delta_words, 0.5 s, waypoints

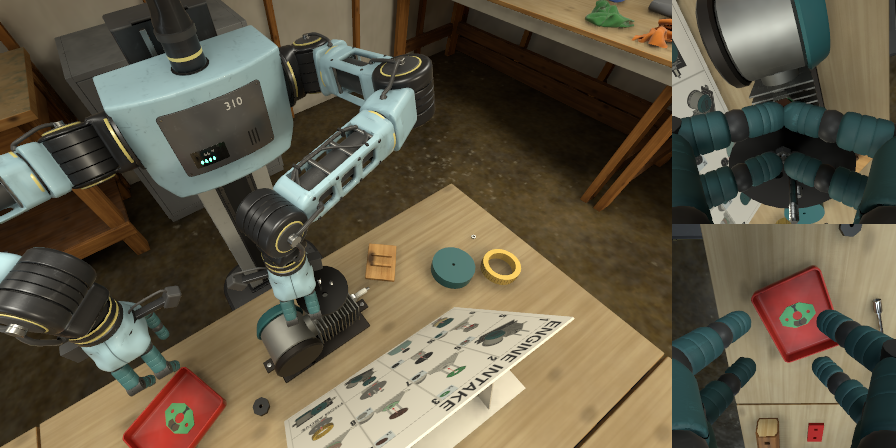R -310 507 150, 0 100 0, 54 0 -84, 41, tips 18 -29 131, 19 29 131, -19 28 131, -19 -29 131. L -99 543 252, 1 100 0, -27 0 96, 0, tips 19 6 109, 19 -7 108, -19 -9 110, -19 8 109. Base. Camera 723, -5 79 61, 100 7 0

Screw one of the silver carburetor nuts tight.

R right 0 tipaway 0 open 1t500500500i500500500m500500500r500500500 L right 1 down 2 away 14 tipaway 1 cw 45t500499500i500502499m500504498r500496498 B500500500
